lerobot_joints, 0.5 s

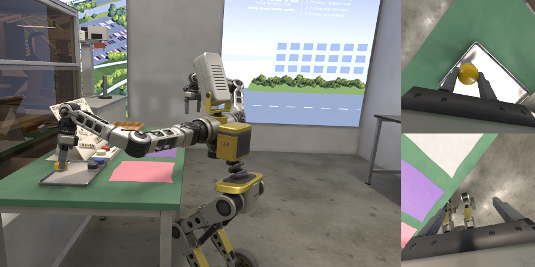R joints 149 44 -117 106 -47 97 -126, 352 -196 204, 0 0 -100, 0 -100 0, 110. L joints 104 92 -80 71 73 -104 41, 314 680 82, 8 18 -98, 91 -41 0, 43. Torso joints 221. Base. Camera -725 1208 460, 57 -79 -22, -81 -59 5
{"right_j1.pos": 149.3, "right_j2.pos": 44.4, "right_j3.pos": -117.1, "right_j4.pos": 105.7, "right_j5.pos": -47.2, "right_j6.pos": 97.2, "right_j7.pos": -126.1, "right_grip.pos": 100, "left_j1.pos": 104.2, "left_j2.pos": 92.1, "left_j3.pos": -80.3, "left_j4.pos": 71.1, "left_j5.pos": 73.2, "left_j6.pos": -103.6, "left_j7.pos": 40.7, "left_grip.pos": 39, "t1.pos": 220.9, "forward.pos": 0.0, "left.pos": 0.0, "turn_left.pos": 0.0}

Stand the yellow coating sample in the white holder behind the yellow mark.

{"right_j1.pos": 149.3, "right_j2.pos": 44.4, "right_j3.pos": -117.1, "right_j4.pos": 105.8, "right_j5.pos": -47.2, "right_j6.pos": 97.1, "right_j7.pos": -126.1, "right_grip.pos": 100, "left_j1.pos": 102.4, "left_j2.pos": 86.2, "left_j3.pos": -77.8, "left_j4.pos": 81.3, "left_j5.pos": 78.2, "left_j6.pos": -107.5, "left_j7.pos": 46.1, "left_grip.pos": 30, "t1.pos": 220.9, "forward.pos": -0.3, "left.pos": 0.1, "turn_left.pos": 0.0}
